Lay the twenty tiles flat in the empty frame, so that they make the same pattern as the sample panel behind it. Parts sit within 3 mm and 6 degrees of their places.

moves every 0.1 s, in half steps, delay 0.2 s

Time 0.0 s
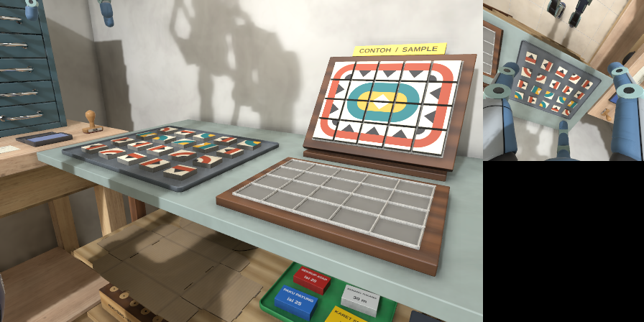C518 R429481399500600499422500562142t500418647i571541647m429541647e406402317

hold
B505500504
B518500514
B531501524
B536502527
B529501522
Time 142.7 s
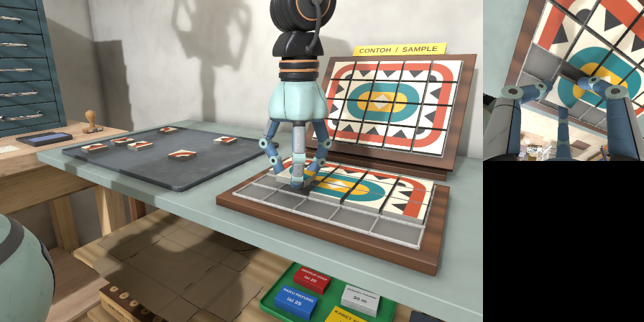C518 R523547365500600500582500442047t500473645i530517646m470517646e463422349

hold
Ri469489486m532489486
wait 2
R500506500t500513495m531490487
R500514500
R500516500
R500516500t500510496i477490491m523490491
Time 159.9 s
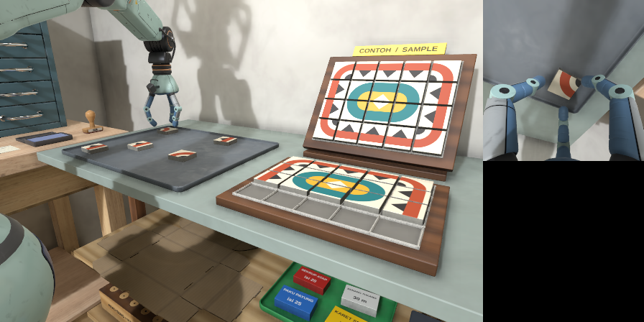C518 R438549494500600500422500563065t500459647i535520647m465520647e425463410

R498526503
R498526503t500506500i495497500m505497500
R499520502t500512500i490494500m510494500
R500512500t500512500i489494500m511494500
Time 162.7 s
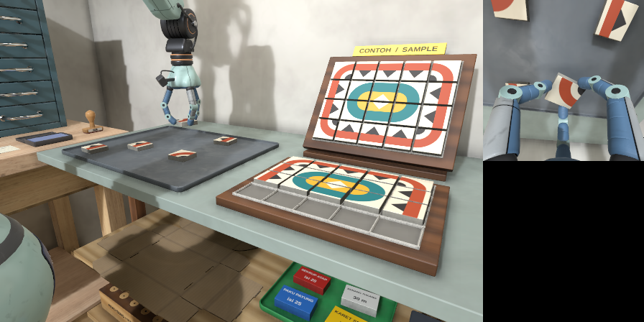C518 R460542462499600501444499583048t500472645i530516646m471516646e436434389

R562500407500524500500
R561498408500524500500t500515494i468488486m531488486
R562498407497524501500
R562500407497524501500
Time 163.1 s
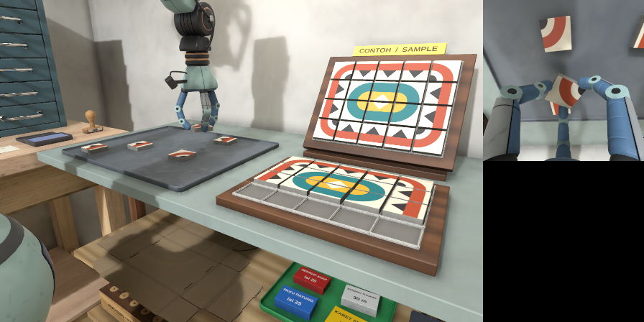C518 R474542442500600501461500592048t500472645i530517646m471517646e441426378

R561500408498524499500
R562500407498524499500
R559500407498524499500
R561500408500526500500t500514495i468489486m531489486
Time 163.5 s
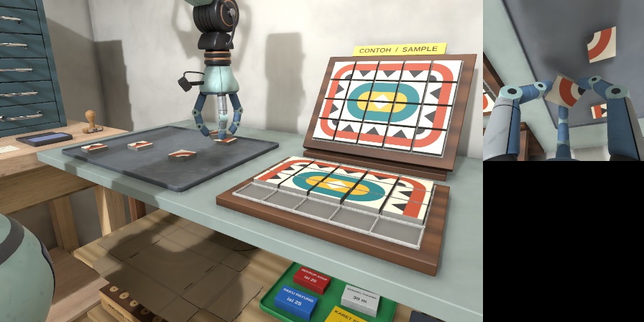C518 R489542419500600500481499598048t500472645i530517646m471517646e446422369

R561498408500526500500
R560500406498524499500
R562500407498524499500i469489487m531490487
R561500408498524499500
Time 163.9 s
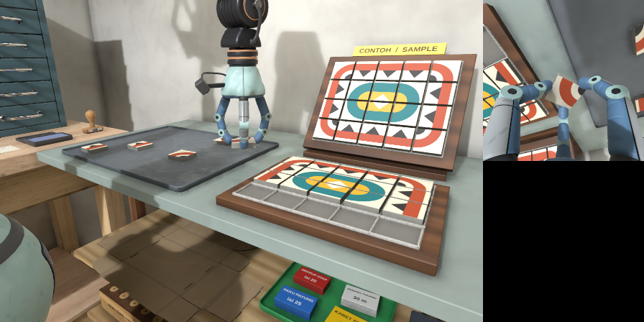C518 R503542399499600501500499600048t500472645i530517646m471517646e452420361

R561500408498524499500
R561500408498524499500
R562500407498526499500
R562500404498526499500
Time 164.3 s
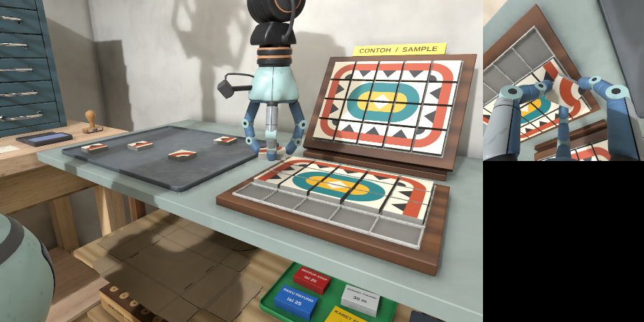C518 R517542380500600501518500598048t500473645i530517646m471517646e458420353

R560502406498524499500t500512495i468490486m531490486
R561506408500524500500
R560510410500524500500
R558512409498524499500
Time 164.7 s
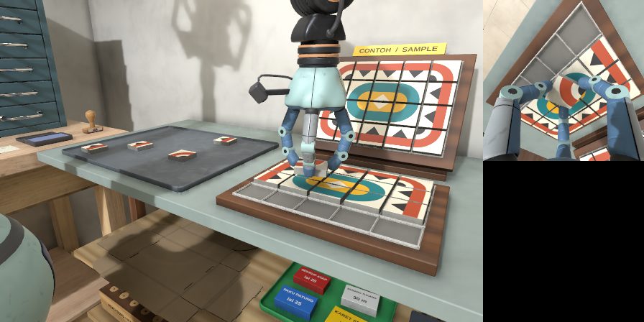C518 R531542359500600500536500593048t500473645i530517646m471517646e465423345

R555512414498522499500
R546510430498518499500
R536510445498514499500
R525510464498510499500
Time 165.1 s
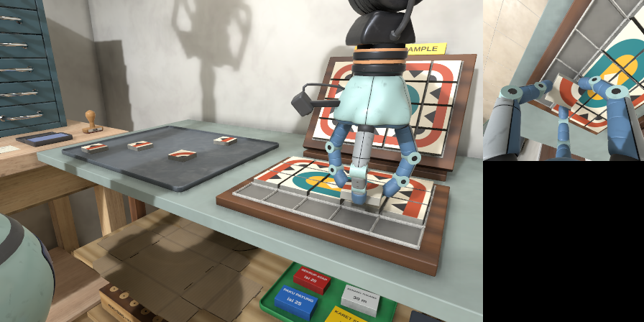C518 R542544342499600500550500586048t500473645i530517646m471517646e475429337

R514508481
R507502493501502498500t500511496m532490486
R502500497501502498500
hold
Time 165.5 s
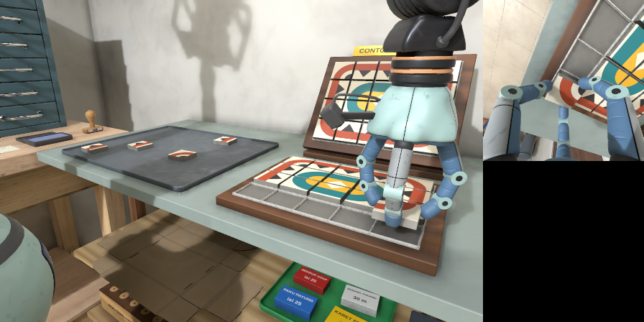C518 R550547332499600500558500581048t500473645i530517646m471517646e479433333

hold
hold
R501506503
R501514503
R501518503
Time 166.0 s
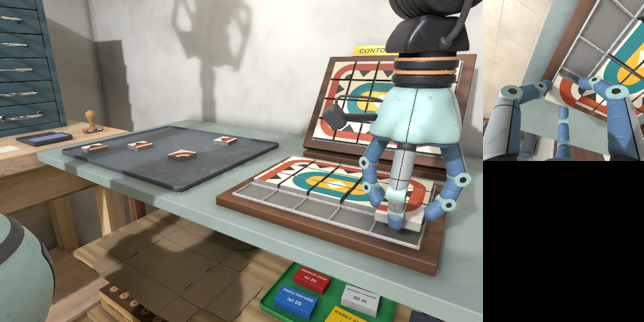C518 R550547331500600500559500581048t500473645i530517646m471517646e479433333

R501516503t500508498i475493491m525493491
R500512500t500503499i491498498m509498498
R500508500t500499500i501500500m499500500
Rt500497500i502501500m498501500
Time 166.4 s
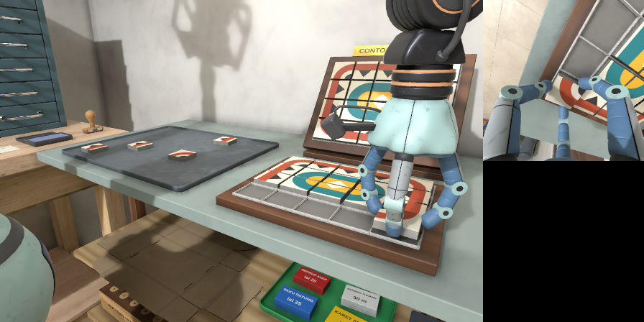C518 R550550332500600500559500581048t500472645i530517646m471517646e480435333

R500498500t500495500i504502500m496502500
R500486500t500491501i504503500m496503500
R500478500499500502500m497502500
R500482500i499500500m500501500
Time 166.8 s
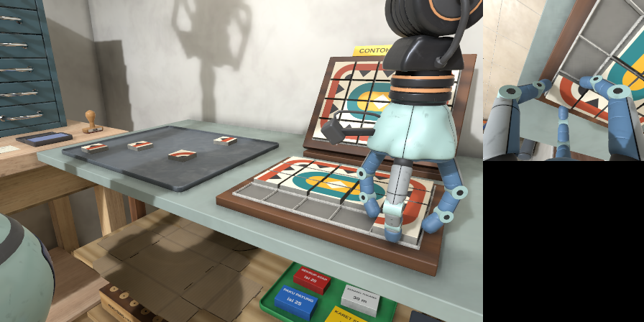C518 R550551332500600500559500581053t500470645i533518646m468518647e481435333

Rm501500500
Rt500499500
hold
Rt500498500i501501500m499500500
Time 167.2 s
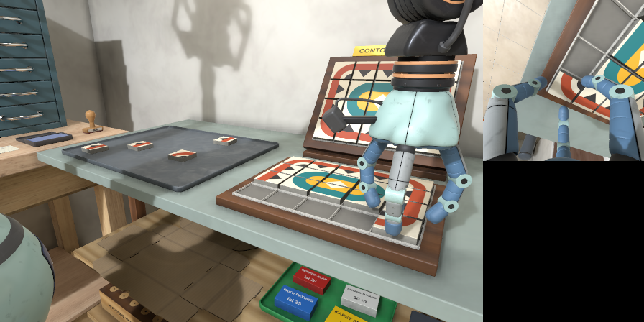C518 R550548332499600500559500581062t500462646i534520646m466520647e480434333

R497490505t500498500
R493478512
R485474533i501500500
R474478557
R464486581500498500500
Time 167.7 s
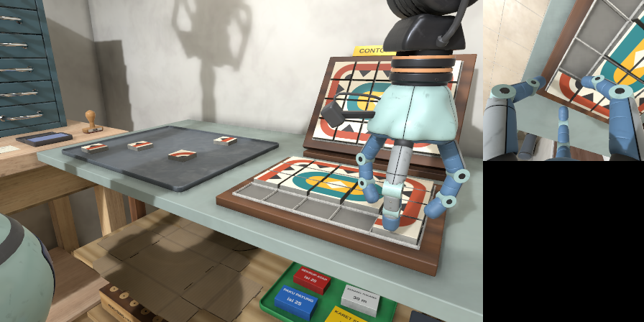C518 R549546333499600500559500581064t500460646i535520646m465520647e478433334

R456490595
R451496602500498500500
R450498603500496500500
R453500603
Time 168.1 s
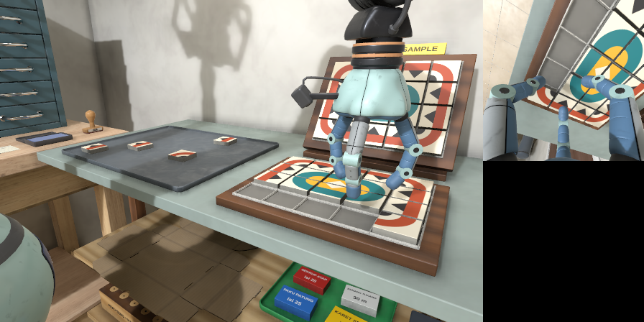C518 R542542349500600500558500581064t500460646i535520646m465520647e472428341

R453500603502498501500
R452500604502498501500
R451500602
R451500602502498501500
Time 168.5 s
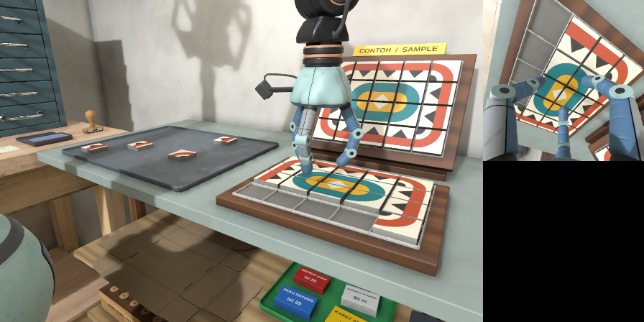C518 R531542371500600499557501582064t500460646i535520646m465520647e466425351

R451500602
R452500604502496501500
R452500604
R453500603
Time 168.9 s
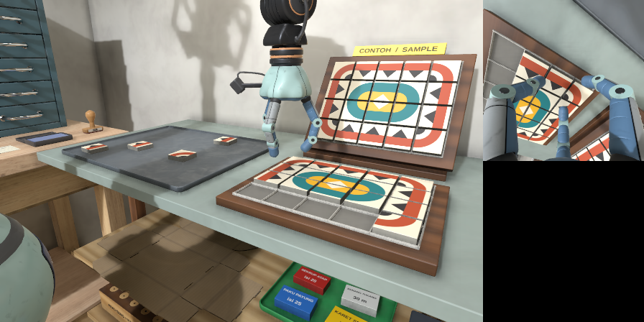C518 R520542393500600499556501583064t500460646i535520646m465520647e460425359

R451502602502498501500
R451502602
R451504602500498500500
R452510604500496500500
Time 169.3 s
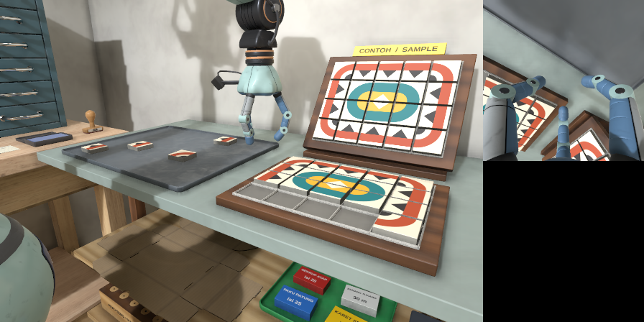C518 R509542415500600499554501584064t500460646i535520646m465520647e456428369

R453514603
R452516600503498499500
R457516593503498499500
R463518578502498501500
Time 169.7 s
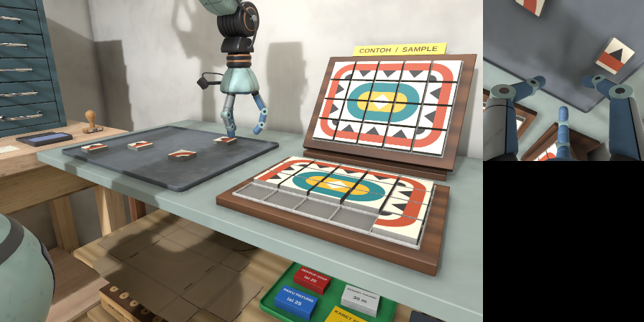C518 R498544437500600499552501585064t500460646i535520646m465520647e453434380

R472518560
R482514541
R488510523
R495506509
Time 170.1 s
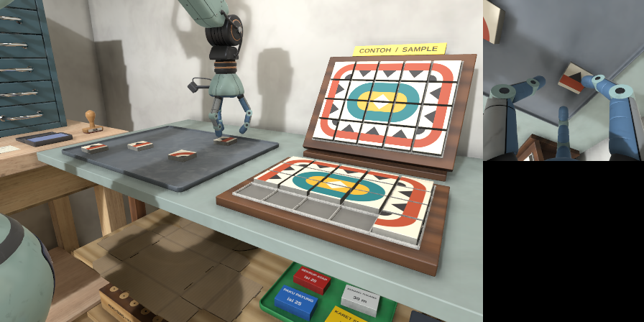C518 R490548454500600499551501586064t500460646i535520646m465520647e450442390

hold
R500500500
hold
hold
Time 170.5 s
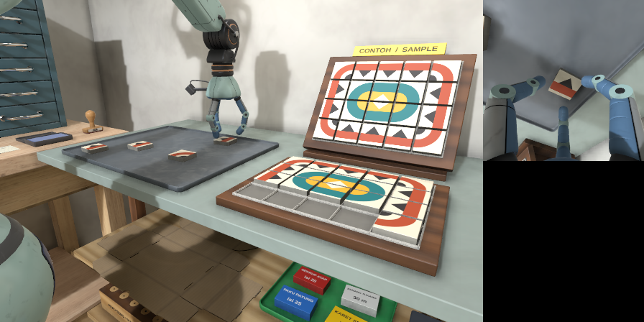C518 R488549457500600499551501586064t500460646i535520646m465520647e450444392

R502510504500498500500
R503522507
R501526506
R501522503t500506500i495497500m505497500
R500518500t500512500i490494500m510494500
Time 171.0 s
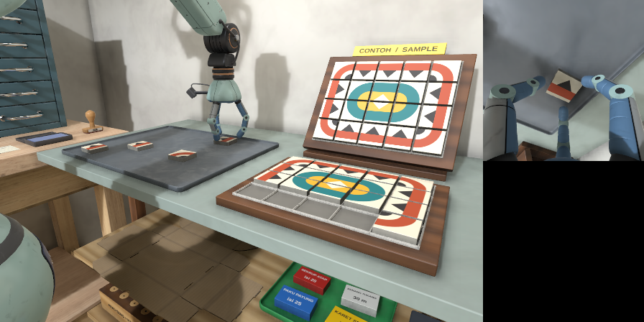C518 R488552458500600499550501586064t500460646i535520646m465520647e450446392

R500514500i490494500m510494500
Rt500512500i501501500m500501500
Rt500503499i493497498m507497498
Rt500511495i482491493m518490493
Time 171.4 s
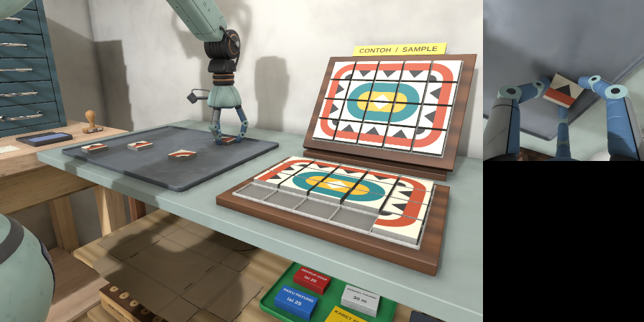C518 R488555458500600500550500586052t500468647i531517647m469517647e451448394

Rt500515493i471484487m529484487
Rt500517492i470485486m530485486
hold
Ri471487487m529487487
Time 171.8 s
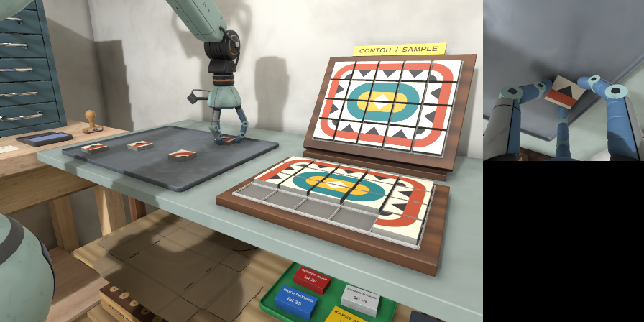C518 R488556458500600500550500586048t500472646i530515646m470515646e451448394

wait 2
R500496500
R501486498i470488487m530488487
R503468495500502500500
R505452489500504500500
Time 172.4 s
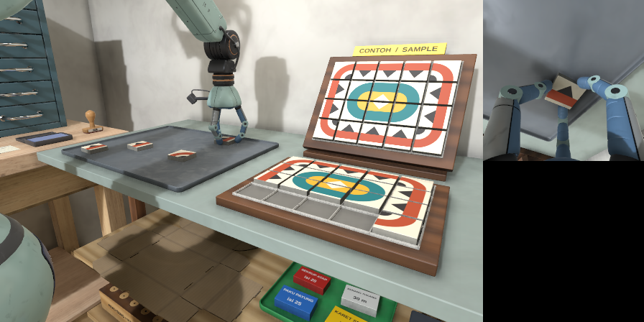C518 R488555458500600500550500586047t500472645i530516646m470516646e451448394

R512450470500512500500
R521456447500522500500
R528468424500530500500
R534480411500536500500t500515494i469488486m531488486
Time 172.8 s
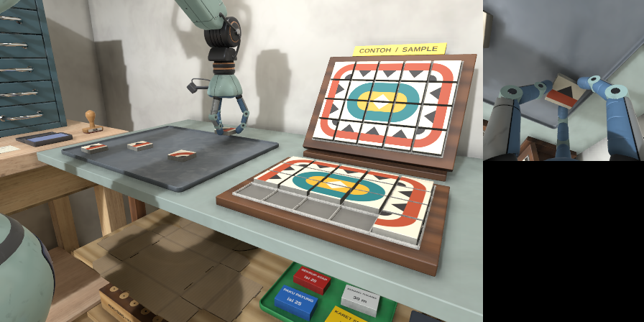C518 R490547455500600500554500584047t500473645i530516646m470516646e450442390

R537490403500538500500
R537498403500538500500
R539500402500540500500
R539500402500540500500i469489486m531489486
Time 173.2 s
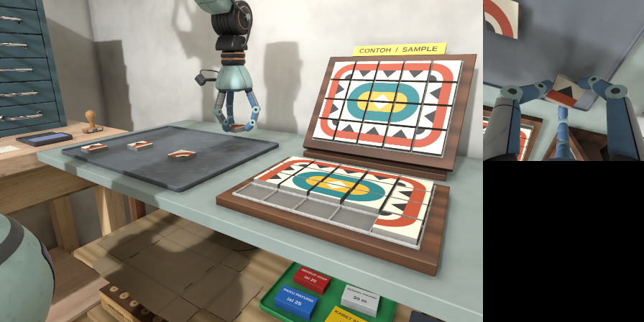C518 R497542437500600500573500568047t500473645i530516646m470516646e451432379

R537500403499538502500
R538500401497538501500
R538500401498538499500t500514495i470490487m530490487
R537500403498538499500
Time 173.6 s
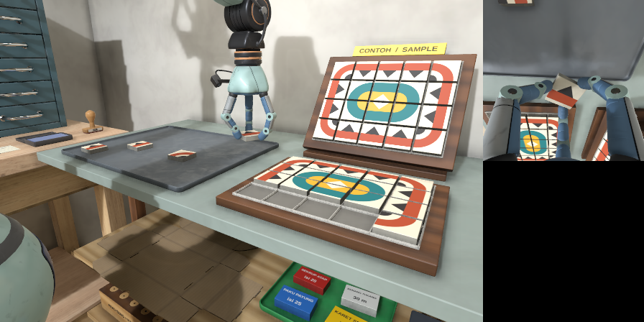C518 R505542418500600501588500547047t500473645i530516646m471516646e454426369

R537500403500540500500
R538500401500540500500
R539498402498538499500
R537500403497538501500
